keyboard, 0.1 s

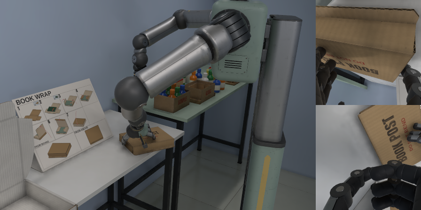R -65 569 1553, 3 98 -21, 11 -21 -97, 0, tips 0 1 145, 23 11 109, 0 12 108, -23 11 108. L -65 660 1396, -2 72 69, -93 24 -28, 106, tips 0 62 149, 23 -74 146, 0 -62 150, -23 -62 150. Base. Camera 704, 1 34 94, 100 -4 0

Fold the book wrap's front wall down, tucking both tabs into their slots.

L> r1 x37 thumb 0 -1 0 index 0 2 0 middle 0 2 0 ring 0 2 0
